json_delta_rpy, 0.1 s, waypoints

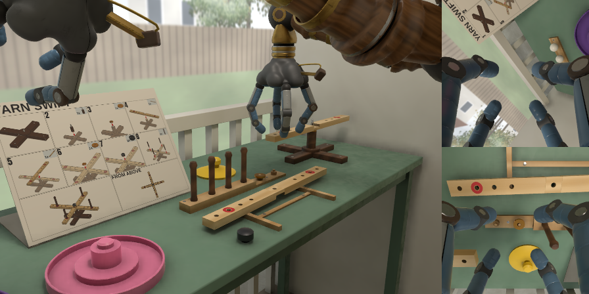R 489 -240 168, 0 0 -100, 78 63 0, 77, tips 0 -49 179, 49 0 179, 0 48 179, -48 0 179. L 503 420 357, 81 0 -58, -57 -14 -81, 70, tips 0 45 179, 45 0 179, 0 -45 179, -45 0 179. Base. Camera -20 666 382, 60 -76 -25, -79 -62 0

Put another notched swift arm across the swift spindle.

{"right": {"position": {"x": -6.7, "y": 32.9, "z": 0.0}, "rotation": {"roll": 0.1, "pitch": -0.3, "yaw": 17.0}, "grip": 0.39, "thumb": {"thumb_x": 0.0, "thumb_y": 0.6, "thumb_z": 0.0}, "index": {"index_x": 0.1, "index_y": 0.0, "index_z": -0.1}, "middle": {"middle_x": 0.0, "middle_y": 0.1, "middle_z": -0.1}, "ring": {"ring_x": -0.6, "ring_y": 0.0, "ring_z": -0.1}}, "left": {"position": {"x": 0.1, "y": -0.3, "z": 0.2}, "thumb": {"thumb_x": 0.0, "thumb_y": 0.5, "thumb_z": 0.6}, "index": {"index_x": -0.2, "index_y": 0.0, "index_z": 0.1}, "middle": {"middle_x": 0.0, "middle_y": -0.4, "middle_z": 0.4}, "ring": {"ring_x": -0.4, "ring_y": 0.0, "ring_z": 0.4}}, "base": {"forward": 0.1, "left": -0.3, "turn_left": 0.0}}
